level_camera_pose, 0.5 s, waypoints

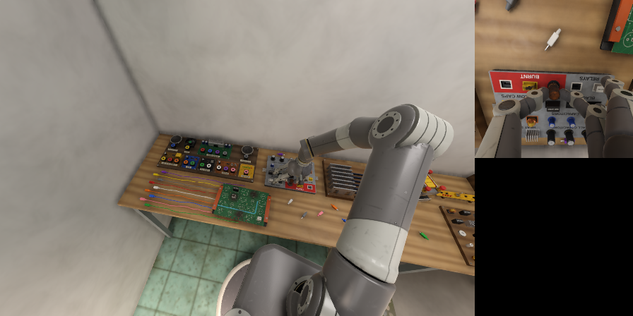R 297 869 493, -4 100 0, -98 -4 19, 15, tips 0 -20 175, 30 96 176, 0 18 177, -30 96 176. Base. Head 26 53. Camera 930, 0 80 59, 100 0 0
R574717373496600500402496519015t500500500i500500500m500500500r500500500 B500500500 E500500

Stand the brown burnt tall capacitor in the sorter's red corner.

R574718373496600501402495519000t500525487m500460478 E499500
